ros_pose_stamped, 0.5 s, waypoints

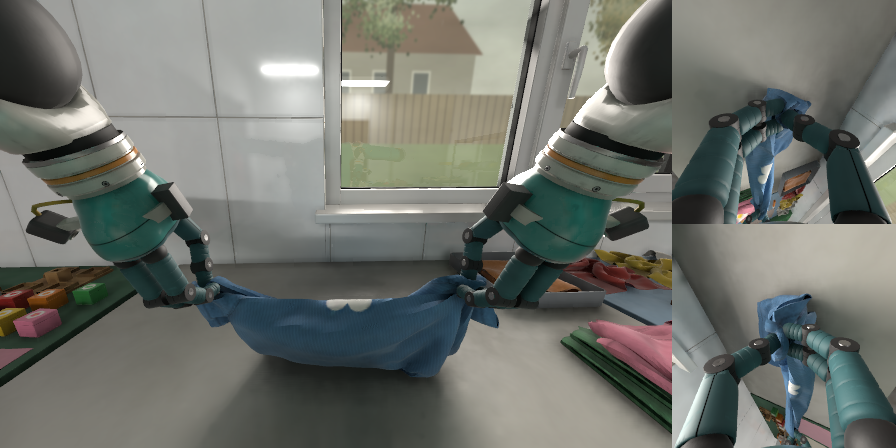R 445 -166 943, 43 15 -89, -90 4 -43, 0, tips 0 -10 143, 12 6 144, -12 8 144. L 449 164 942, 43 -14 -89, 90 13 42, 0, tips 0 5 142, 12 -7 145, -12 -7 144. Base. Head 0 15. Camera 202 0 1085, 97 0 -26, 0 -100 0
right_pose: {position: {x: 0.4451, y: -0.1656, z: 0.9428}, orientation: {x: -0.684, y: 0.691, z: -0.103, w: 0.213}}
right_gripper: {position: 0.0004}
right_thumb: {thumb_x: 0.0000, thumb_y: -0.0105, thumb_z: 0.1432}
right_index: {index_x: 0.0115, index_y: 0.0063, index_z: 0.1438}
right_middle: {middle_x: -0.0115, middle_y: 0.0077, middle_z: 0.1438}
left_pose: {position: {x: 0.4491, y: 0.1635, z: 0.9417}, orientation: {x: 0.652, y: 0.722, z: 0.097, w: 0.212}}
left_gripper: {position: 0.0000}
left_thumb: {thumb_x: 0.0000, thumb_y: 0.0054, thumb_z: 0.1421}
left_index: {index_x: 0.0115, index_y: -0.0069, index_z: 0.1447}
left_middle: {middle_x: -0.0115, middle_y: -0.0068, middle_z: 0.1441}
base: {forward: 0.0000, left: 0.0000, turn_left: 0.000}
head: {pan: 0.000, tilt: 0.262}

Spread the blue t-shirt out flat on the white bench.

right_pose: {position: {x: 0.4008, y: -0.1657, z: 0.9025}, orientation: {x: -0.684, y: 0.691, z: -0.103, w: 0.212}}
right_gripper: {position: 0.0000}
right_thumb: {thumb_x: 0.0000, thumb_y: 0.0089, thumb_z: 0.1327}
right_index: {index_x: 0.0115, index_y: -0.0068, index_z: 0.1381}
right_middle: {middle_x: -0.0115, middle_y: -0.0057, middle_z: 0.1377}
left_pose: {position: {x: 0.4051, y: 0.1640, z: 0.9006}, orientation: {x: 0.652, y: 0.722, z: 0.097, w: 0.212}}
left_gripper: {position: 0.0004}
left_thumb: {thumb_x: 0.0000, thumb_y: -0.0122, thumb_z: 0.1319}
left_index: {index_x: 0.0115, index_y: 0.0080, index_z: 0.1375}
left_middle: {middle_x: -0.0115, middle_y: 0.0079, middle_z: 0.1370}
head: {pan: 0.002, tilt: 0.262}
